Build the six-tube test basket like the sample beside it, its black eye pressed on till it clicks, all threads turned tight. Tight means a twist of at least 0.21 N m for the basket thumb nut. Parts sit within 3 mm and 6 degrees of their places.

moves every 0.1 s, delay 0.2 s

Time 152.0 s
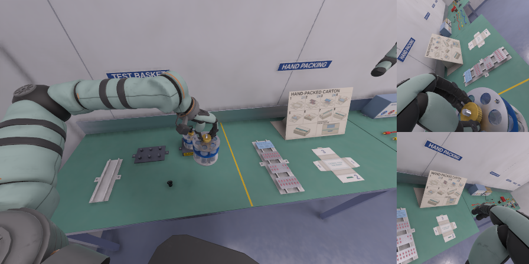C544 R578515307500600500582500558081t513469589i518610590m503610591e603484234 L505573326500600500410500455022t513479604i520443606m504445605e410534314

hold
hold
hold
Lt502472489
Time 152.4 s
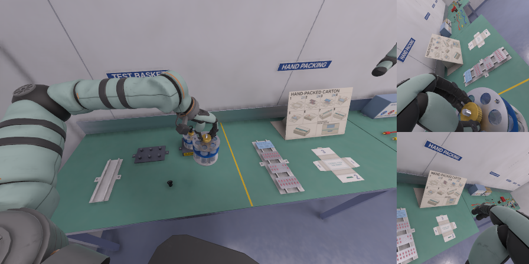C544 R578515307500600500582500558081t513469589i518610590m503610591e603484234 L505572326500600501410500455022t513479604i520443606m504445605e411534315

R498501498501499501500t500505504i500495504m500495504 L500501498
R495508499503497502500t500507505i500494504m500497502 L500510498
R491519501505494503500t500501501i500498502m500499501 L500520498
R486531503507491506500t500503503i500497502m500499501 L500529498
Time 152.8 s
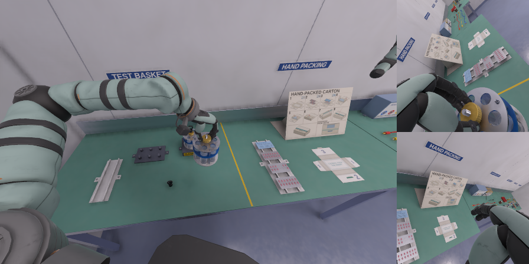C544 R577516307499600501581500559081t513471591i518608592m503608593e604485234 L505574326500600501410500455022t512479604i520443606m504445606e411534314

R483538505508488508500t500514508i500487506m500493503 L500536499
R481541506509487509500t500500501i500499501m500498502 L500538499
R480543506509487510500t500509504i500494503m500496502 L500537498
R480544505509486511500t500493496i500506497m500502500 L499537497
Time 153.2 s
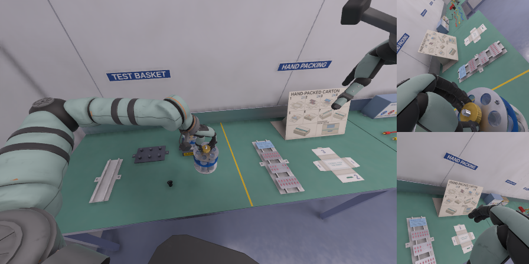C544 R570531310490599511571500570081t512479597i518599597m503604595e611492236 L505589326500600500411500455022t512479604i520444606m504444606e410543315

R480544505508486511500 L499537497499500500500
R480544506508487512500 L499537498
R480544506507487512500 L499537499
R480545506506486512500e510527510 L500536499
